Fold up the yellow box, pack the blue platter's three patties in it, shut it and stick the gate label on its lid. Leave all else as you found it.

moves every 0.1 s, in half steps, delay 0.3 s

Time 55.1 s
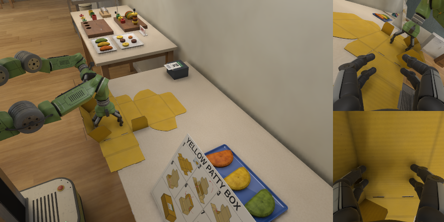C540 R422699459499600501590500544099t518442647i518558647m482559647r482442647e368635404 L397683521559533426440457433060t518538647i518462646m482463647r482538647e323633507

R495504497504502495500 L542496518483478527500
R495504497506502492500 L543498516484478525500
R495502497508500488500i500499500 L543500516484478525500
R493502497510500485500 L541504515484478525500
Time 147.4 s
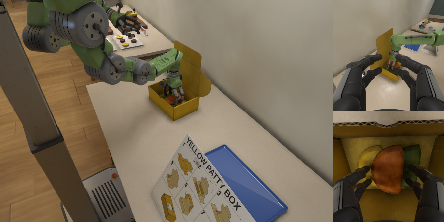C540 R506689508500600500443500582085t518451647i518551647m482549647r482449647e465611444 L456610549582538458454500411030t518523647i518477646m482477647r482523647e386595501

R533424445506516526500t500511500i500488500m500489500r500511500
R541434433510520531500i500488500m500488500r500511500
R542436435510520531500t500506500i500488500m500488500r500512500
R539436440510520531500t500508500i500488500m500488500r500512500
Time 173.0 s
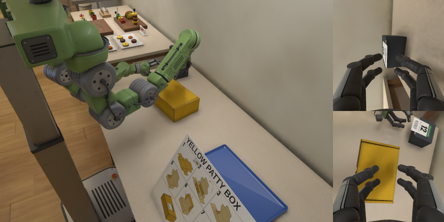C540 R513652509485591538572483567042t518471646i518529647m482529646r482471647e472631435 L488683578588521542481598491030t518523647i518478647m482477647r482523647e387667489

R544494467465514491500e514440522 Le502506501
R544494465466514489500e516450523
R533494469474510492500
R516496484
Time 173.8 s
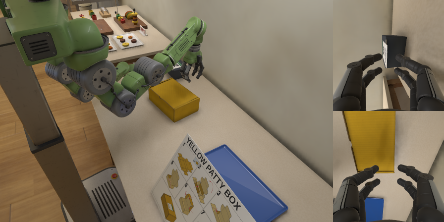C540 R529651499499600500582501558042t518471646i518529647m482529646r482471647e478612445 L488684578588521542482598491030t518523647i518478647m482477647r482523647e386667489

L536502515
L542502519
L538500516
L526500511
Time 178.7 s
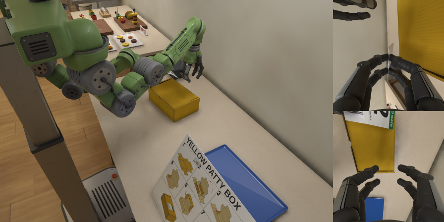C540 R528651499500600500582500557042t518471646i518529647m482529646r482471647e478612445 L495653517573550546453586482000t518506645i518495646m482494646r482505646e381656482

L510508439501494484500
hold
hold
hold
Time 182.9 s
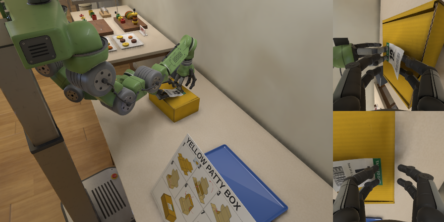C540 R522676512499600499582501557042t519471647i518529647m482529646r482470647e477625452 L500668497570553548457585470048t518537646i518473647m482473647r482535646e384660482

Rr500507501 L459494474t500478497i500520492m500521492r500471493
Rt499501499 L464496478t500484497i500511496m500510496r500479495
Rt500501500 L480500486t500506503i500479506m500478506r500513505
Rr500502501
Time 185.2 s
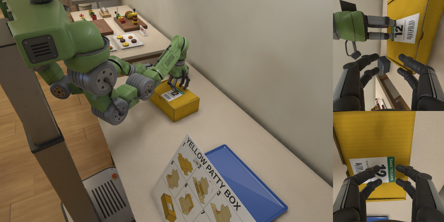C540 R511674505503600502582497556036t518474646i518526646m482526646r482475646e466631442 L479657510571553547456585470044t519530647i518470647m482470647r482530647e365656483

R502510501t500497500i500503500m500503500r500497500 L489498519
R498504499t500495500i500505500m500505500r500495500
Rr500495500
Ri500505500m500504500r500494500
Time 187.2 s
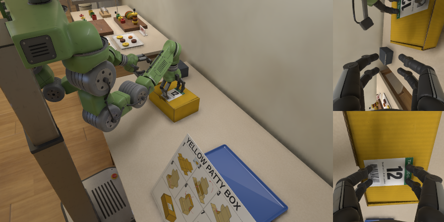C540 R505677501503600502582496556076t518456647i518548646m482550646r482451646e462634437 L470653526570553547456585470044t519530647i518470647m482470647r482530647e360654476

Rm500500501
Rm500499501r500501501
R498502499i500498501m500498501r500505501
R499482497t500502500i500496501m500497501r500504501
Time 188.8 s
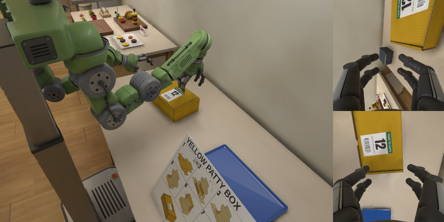C540 R528655486489598518585500552085t518449647i518551647m482551647r482449647e476619430 L470653526570553547456585470044t519530647i518470647m482470647r482530647e360654476

hold
hold
hold
R499500497
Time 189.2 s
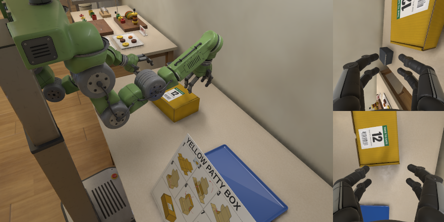C540 R534653481487597521585500552085t518449647i518551647m482551647r482449647e480617428 L470653526570553547456585470044t519530647i518470647m482470647r482530647e360654476

L497498498
hold
hold
L498500499
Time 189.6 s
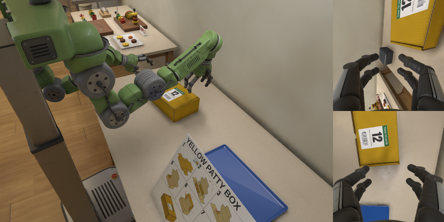C540 R533653481487597521585500552085t518449647i518551647m482551647r482449647e480617428 L470653526570553547456585470044t519530647i518470647m482470647r482530647e360654476

hold
hold
hold
R498498499
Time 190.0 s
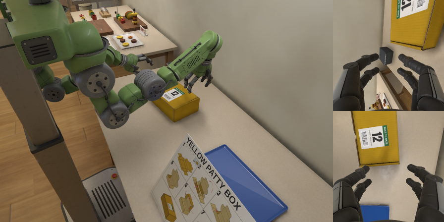C540 R533653481487597521585500552085t518449647i518551647m482551647r482449647e480617428 L470653526570553547456585470044t519530647i518470647m482470647r482530647e359654476

hold
hold
hold
hold
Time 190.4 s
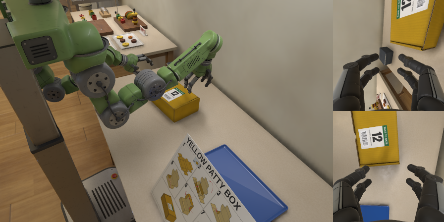C540 R533653481487597521585500552085t518449647i518551647m482551647r482449647e480617428 L470653526570553547456585470044t519530647i518470647m482470647r482530647e359654476

done
